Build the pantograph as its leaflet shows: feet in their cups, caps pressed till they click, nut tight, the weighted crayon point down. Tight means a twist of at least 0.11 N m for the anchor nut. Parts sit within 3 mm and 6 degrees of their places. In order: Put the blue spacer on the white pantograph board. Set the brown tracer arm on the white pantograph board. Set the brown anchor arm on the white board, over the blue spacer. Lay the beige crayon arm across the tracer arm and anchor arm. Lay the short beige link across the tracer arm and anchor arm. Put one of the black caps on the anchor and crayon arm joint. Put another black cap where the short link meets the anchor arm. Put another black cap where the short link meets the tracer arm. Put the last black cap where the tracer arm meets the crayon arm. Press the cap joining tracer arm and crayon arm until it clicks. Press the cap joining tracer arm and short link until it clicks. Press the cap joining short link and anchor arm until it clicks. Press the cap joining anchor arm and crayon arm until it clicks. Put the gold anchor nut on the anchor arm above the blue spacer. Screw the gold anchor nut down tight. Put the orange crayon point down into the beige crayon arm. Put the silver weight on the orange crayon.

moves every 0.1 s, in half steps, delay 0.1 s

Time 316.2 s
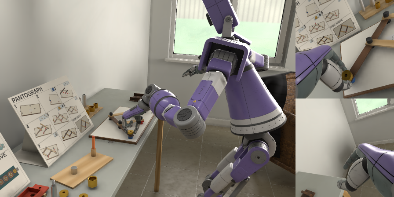C518 R566608722419558512515500599019t515523624i515571626m507544574r490540566e673574671 L484641553500600500600500498013t512474624i519435626m507456570r490459562e540599483

Lt496484498i504515496
Lt498484498i502515496
Lt500484498i500515496
Lt502485498i499515496
Lt497498500i504502500
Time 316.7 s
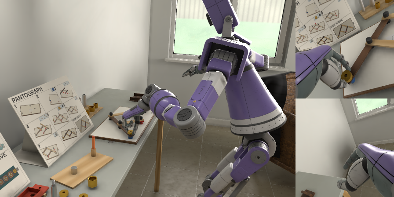C518 R566608722419558512515500599019t515523624i515571626m507544574r490540566e673574671 L484641553500600500600500498004t501468624i529440625m507456570r490459562e540599483

Lt496502500i504499500
Lt497503500i502497500
Lt503506500i497494500
Lt511509500i490492500
Lt517508500i485493500
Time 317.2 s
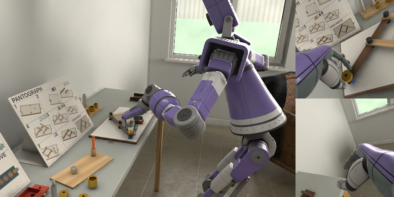C518 R566608722419558512515500599019t515523624i515571626m507544574r490540566e673574671 L484641553500600500600500498013t502473624i528435626m507456570r490459562e540599483

Lt515504500i486497500
Lt509498499i493503499
Lt503491498i498510498
Lt501486497i501513497
Lt498487498i502513497
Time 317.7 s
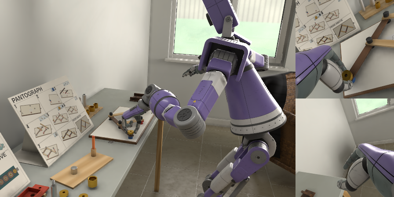C518 R566608722419558512515500599019t515523624i515571626m507544574r490540566e673574671 L484641553500600500600500498014t516475624i515434625m507456570r490459562e540599483

L500500500t497488498
Lt497487498i504513497
Lt496487497i504513496
Lt496486497i505514496
Lt496485497i504515496
Lt498484498i504515496
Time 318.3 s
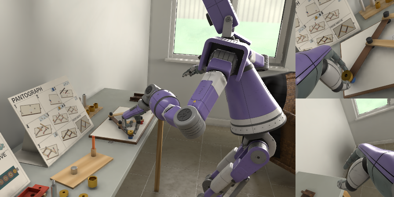C518 R566608722419558512515500599019t515523624i515571626m507544574r490540566e673574671 L484641552500600500600500498012t508473624i521436625m507456570r490459562e540599483

Lt500484498i502515496
Lt502484498i500515496
Lt498498500i503503500
Lt497501501i504500500
Lt497503501i503498500
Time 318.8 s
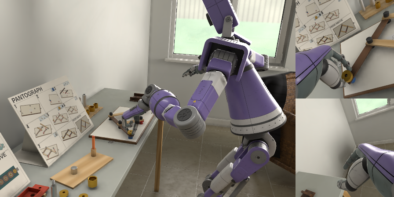C518 R566608722419558512515500599019t515523624i515571626m507544574r490540566e673574671 L484641553500600500600500498005t499468624i531440626m507456570r490459562e540599483

Lt500504500i499496500
Lt508508500i493493500
Lt515509500i486492500
Lt517507500i485494500
Lt512501499i490500499
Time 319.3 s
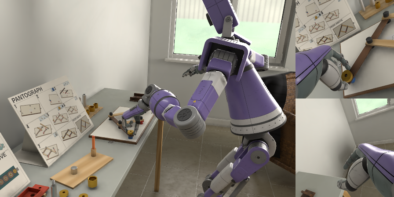C518 R566608722419558512515500599019t515523624i515571626m507544574r490540566e673574671 L484641553500600500600500498018t509477625i522432626m507456570r490459562e540599483

Lt505493499i496507499
Lt501487498i500513498
Lt500486498i501514498
Lt497488497i502513497
Lt497488497i503513496
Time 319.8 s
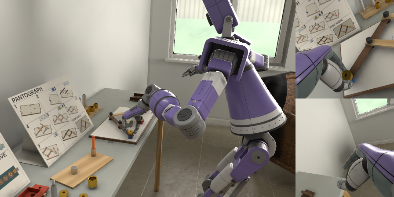C518 R566608722419558512515500599019t515523624i515571626m507544574r490540566e673574671 L484641553500600500600500498014t516474624i515435626m507456570r490459562e540599483

Lt496487497i504513496
Lt495486497i505513496
Lt495485497i505514496
Lt496484497i505514496
Lt498483498i503515496
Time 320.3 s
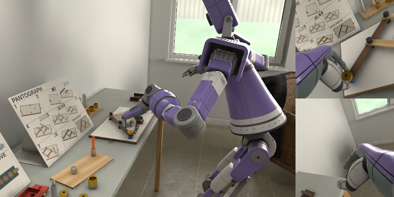C518 R566608722419558512515500599019t515523624i515571626m507544574r490540566e673574671 L484641553500600500600500498012t508473624i523436626m507456570r490459562e540599483

Lt500484498i501515496
Lt502485498i498514496
Lt496499500i503501500
Lt495502500i503498500
Lt498504500i502497500
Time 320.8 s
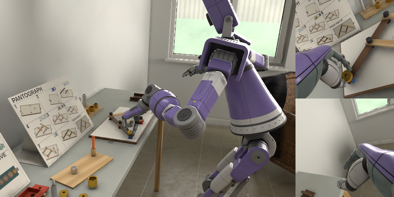C518 R566608722419558512515500599019t515523624i515571626m507544574r490540566e673574671 L484641553500600500600500498004t499468624i531440625m507456570r490459562e540599483

Lt504507500i496494500
Lt513509500i489492500
Lt517508500i484493500
Lt514503500i487498500
Lt508496499i494504499
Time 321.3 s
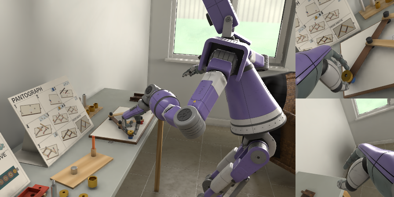C518 R566608722419558512515500599019t515523624i515571626m507544574r490540566e673574671 L484641553500600500600500498019t512477624i519431625m507456570r490459562e540599483

Lt503489498i500511498
Lt501486497i502514497
Lt498488498
Lt497488498i502512497
Lt496488498i503512497
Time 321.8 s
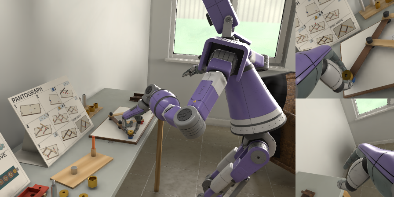C518 R566608722419558512515500599019t515523624i515571626m507544574r490540566e673574671 L484641553500600500600500498014t516474624i516435625m507456570r490459562e540599483

Lt496487497i504513496
Lt496486497i505514496
Lt496485497i505514496
Lt497484498i503515497
Lt499484498i501515496
